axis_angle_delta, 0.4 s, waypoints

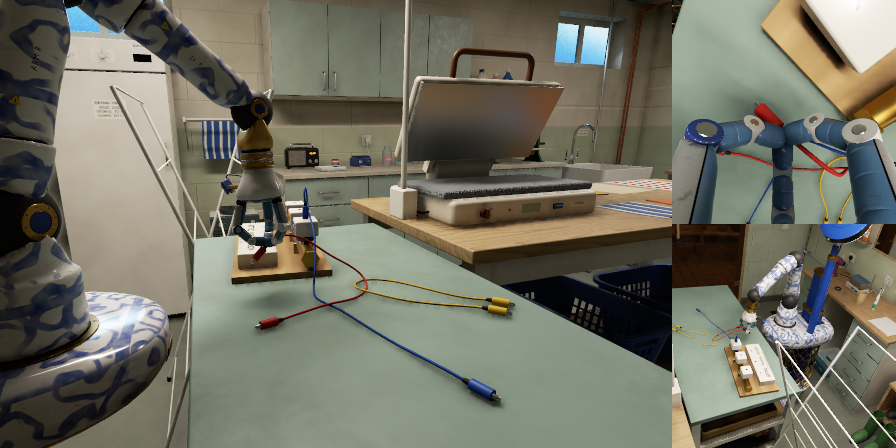R 408 122 89, 5 -5 -100, 99 14 4, 0, tips 0 -7 130, 8 3 133, -8 3 133. Base. Camera 302 -601 298, 32 92 -23, 94 -33 -1

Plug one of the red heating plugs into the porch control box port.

position: 1.3 7.8 2.8; rotation: 0.15 -0.98 -0.08 24.5; gripper: 0.0; thumb: 0.0 0.5 -0.3; index: -1.1 -0.6 -0.9; middle: 1.1 -0.5 -0.9
base: 0.0 0.0 0.0
